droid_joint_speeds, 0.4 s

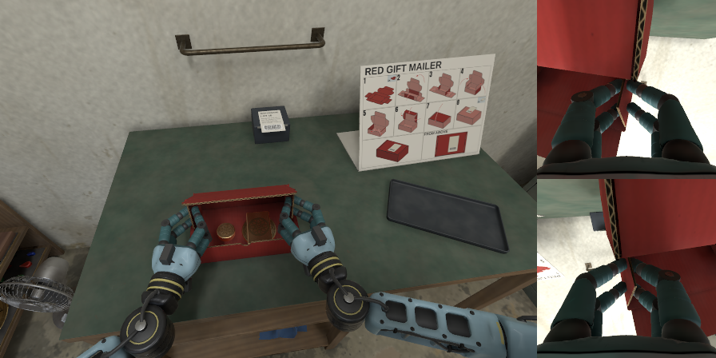R joints 10 49 -64 125 -64 -55 11, 461 -110 121, 98 22 -3, -22 97 7, 0, tips 19 -5 130, 19 8 131, -19 7 131, -19 -6 130. L joints -3 43 -49 124 -66 -44 6, 463 106 121, 97 -24 -4, 24 97 -7, 0, tips 18 7 130, 19 -10 131, -19 -9 132, -19 8 130. Torso joints 656. Base. Camera 130 -12 594, 66 -9 -74, -14 -99 0

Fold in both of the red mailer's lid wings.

[0.00, 0.00, 0.00, 0.00, 0.00, 0.00, 0.00, 1.00, 0.000, 0.000, 0.000, 0.000, 0.000, 0.000, 0.000, 0.000, 0.000, 0.000, 0.000, 0.000, 0.00, 0.00, 0.00, 0.00, 0.00, 0.00, 0.00, 0.94, 0.000, 0.006, 0.001, 0.000, -0.007, 0.001, 0.000, -0.008, 0.001, 0.000, 0.007, 0.000, 0.000, 0.000, 0.000, 0.000]
